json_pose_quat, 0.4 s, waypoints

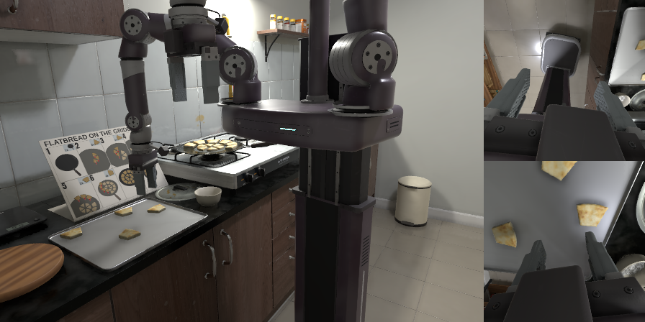R 263 -438 109, 0 0 -100, -84 -54 0, 59. L 351 5 425, 0 0 -100, 0 -100 0, 94. Base. Camera 709 532 464, -64 -72 -26, -74 67 -4
{"right": {"position": [0.263, -0.438, 0.109], "rotation": [0.001, -0.876, 0.482, 0.002], "gripper": 0.059}, "left": {"position": [0.351, 0.005, 0.425], "rotation": [0.001, -1.000, 0.000, 0.000], "gripper": 0.094}, "base": [0.000, 0.000, 0.000]}

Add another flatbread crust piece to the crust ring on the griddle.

{"right": {"position": [0.377, -0.360, 0.057], "rotation": [-0.002, -0.825, 0.564, 0.001]}, "left": {"rotation": [0.000, -1.000, 0.000, 0.000]}}
